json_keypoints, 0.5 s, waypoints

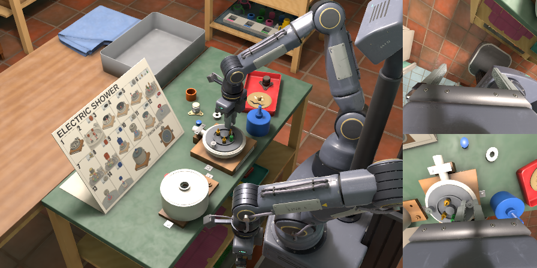R 423 -63 86, 1 0 -100, -10 -100 0, 16. L 130 370 112, 0 0 -100, 42 -91 0, 110. Base. Camera -177 1031 1277, 39 -59 -71, -84 -55 0
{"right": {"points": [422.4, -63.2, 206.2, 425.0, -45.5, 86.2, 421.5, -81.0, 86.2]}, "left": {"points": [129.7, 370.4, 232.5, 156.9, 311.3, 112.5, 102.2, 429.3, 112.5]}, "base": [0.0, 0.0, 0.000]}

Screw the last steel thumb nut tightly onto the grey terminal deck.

{"right": {"points": [420.9, -63.2, 206.4, 430.9, -61.2, 86.4, 411.6, -66.3, 86.4]}, "left": {"points": [129.2, 370.4, 232.6, 156.4, 311.3, 112.7, 101.7, 429.2, 112.6]}, "base": [0.0, 0.1, 0.001]}
